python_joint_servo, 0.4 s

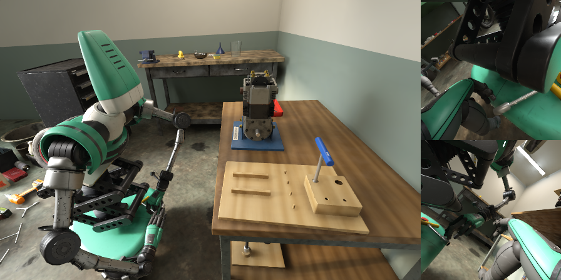R joints 26 45 -51 72 153 -74 -144, 316 -123 365, 0 81 -58, -1 58 81, 90, tips 12 1 120, 22 117 119, 4 94 129, -15 130 111, -33 115 94. L joints 97 19 -147 102 91 -5 -50, 232 38 303, -9 3 -100, 49 87 -2, 33, tips 15 -23 124, 24 -71 126, 6 -71 125, -10 -40 65, -21 -40 59. Torso joints 16. Base. Camera 695 -733 1242, -11 85 -51, 99 10 -6
right.servo_j([0.461, 0.793, -0.885, 1.254, 2.667, -1.293, -2.521])
right.gripper.move(0.090)
right.move_thumb(0.012, 0.001, 0.120)
right.move_index(0.022, 0.117, 0.119)
right.move_middle(0.004, 0.094, 0.129)
right.move_ring(-0.015, 0.130, 0.111)
right.move_little(-0.033, 0.115, 0.094)
left.servo_j([1.690, 0.325, -2.558, 1.773, 1.591, -0.089, -0.867])
left.gripper.move(0.033)
left.move_thumb(0.015, -0.023, 0.124)
left.move_index(0.024, -0.071, 0.126)
left.move_middle(0.006, -0.071, 0.125)
left.move_ring(-0.010, -0.040, 0.065)
left.move_little(-0.021, -0.040, 0.059)
torso.move(0.016)
base.move(0.000, 0.000, 0.000)

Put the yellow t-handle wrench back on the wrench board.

right.servo_j([0.460, 0.795, -0.884, 1.258, 2.667, -1.291, -2.520])
right.gripper.move(0.089)
right.move_ring(-0.015, 0.129, 0.111)
right.move_little(-0.034, 0.116, 0.094)
left.servo_j([1.675, 0.328, -2.570, 1.787, 1.251, -0.089, -0.591])
left.gripper.move(0.034)
left.move_thumb(0.015, -0.023, 0.125)
left.move_ring(-0.010, -0.041, 0.065)
left.move_little(-0.021, -0.039, 0.060)
